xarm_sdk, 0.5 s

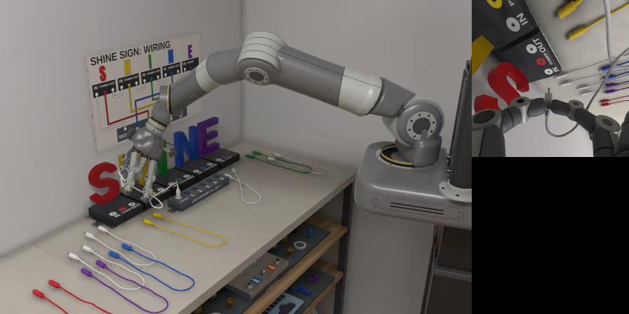R 840 66 138, 42 38 -83, -69 73 -1, 4, tips 0 -18 159, 30 126 156, 0 10 161, -30 125 156. Base. Camera 57 1248 804, 31 -86 -40, -94 -34 -1
arm.set_servo_cartesian([840.2, 66.4, 137.6, -179.0, 34.3, -136.1])
arm.set_gripper_position(25)
arm.move_thumb(0.0, -17.9, 159.0)
arm.move_index(30.3, 126.2, 155.6)
arm.move_middle(0.0, 9.8, 160.8)
arm.move_ring(-30.3, 124.6, 156.2)
base.move(0.0, 0.0, 0.0)

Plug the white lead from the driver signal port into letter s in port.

arm.set_servo_cartesian([870.0, 91.3, 76.7, -178.1, 35.3, -135.9])
arm.set_gripper_position(0)
arm.move_thumb(0.0, 7.1, 139.9)
arm.move_index(30.3, 126.1, 155.7)
arm.move_middle(0.0, -26.2, 129.7)
